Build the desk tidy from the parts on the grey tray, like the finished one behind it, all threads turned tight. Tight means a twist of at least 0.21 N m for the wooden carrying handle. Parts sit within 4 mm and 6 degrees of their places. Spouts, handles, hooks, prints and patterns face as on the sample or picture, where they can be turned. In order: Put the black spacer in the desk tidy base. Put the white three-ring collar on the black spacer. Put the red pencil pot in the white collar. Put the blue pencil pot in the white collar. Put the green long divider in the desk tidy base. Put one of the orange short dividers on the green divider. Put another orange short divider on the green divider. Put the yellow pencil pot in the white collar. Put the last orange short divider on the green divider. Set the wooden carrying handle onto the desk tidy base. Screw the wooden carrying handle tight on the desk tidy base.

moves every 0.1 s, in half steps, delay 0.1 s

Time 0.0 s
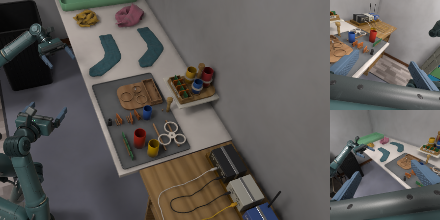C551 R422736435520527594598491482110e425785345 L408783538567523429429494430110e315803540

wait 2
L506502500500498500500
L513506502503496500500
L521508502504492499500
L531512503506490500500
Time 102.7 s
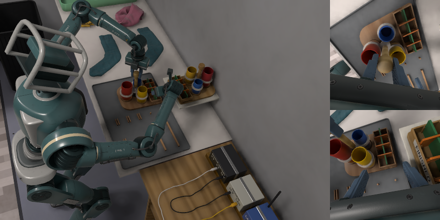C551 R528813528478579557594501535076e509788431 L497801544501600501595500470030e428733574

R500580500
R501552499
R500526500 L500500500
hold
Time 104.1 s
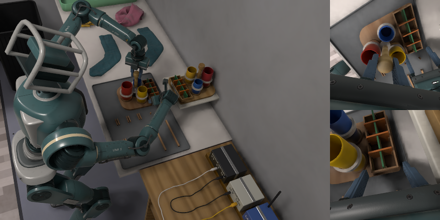C551 R526833534479579558594500535076e503794436 L497801544501600501595500470030e428733574

hold
hold
R499500499500498500495
hold
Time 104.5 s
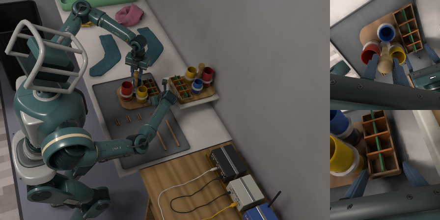C551 R525835536479579558594500535076e502794437 L497801544501600501595500470030e428733574

R500500500500500500495
hold
R500500500500500500495
hold
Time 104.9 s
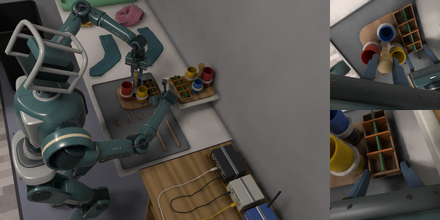C551 R525835536478579557593500536063e502794438 L497801544501600501595500470030e428733574

R503500500500500500495
hold
R500500500500500500495
R500500500500500500504
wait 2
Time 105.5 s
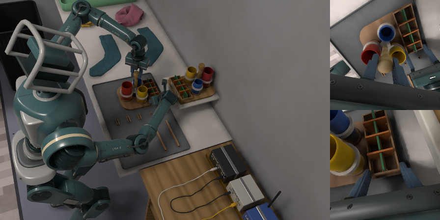C551 R525835536478579557593500536063e502794438 L497801544501600501595500470030e428733574

L501506499
L501512499
L501514499
L500510500499500499500
L500508500
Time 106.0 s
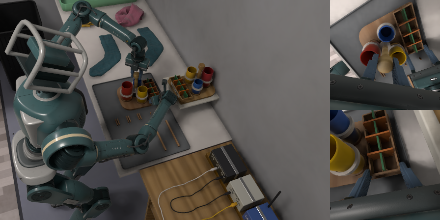C551 R525835536478579557593500536063e502794438 L497803544501600501595500470030e429733574

L500508500
hold
L500502500
hold
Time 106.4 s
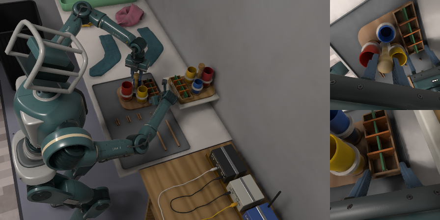C551 R525835536478579557593500536063e502794438 L497805544501600500595499470030e429734574

hold
L500502500500466500500
L500502500500434500500
L500504500500420500500
L500504500500420500500e504486493
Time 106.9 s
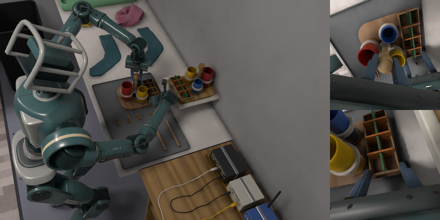C551 R525835536478579557593500536063e502794438 L497805544501600500600499499030e429734574

L500504500500418500500
L503502500500418500500
L501502501500416500500
L501504501500426500500
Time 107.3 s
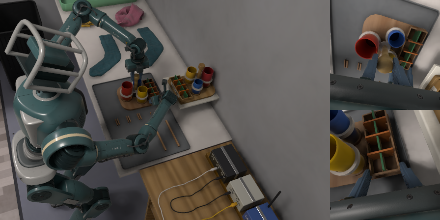C551 R525835536478579557593500536063e502794438 L497806544501600500589499547031e429732573

L503504500500492500500
L501504501500566500500
L501504501500608500500e501512504
L501504501500618500500
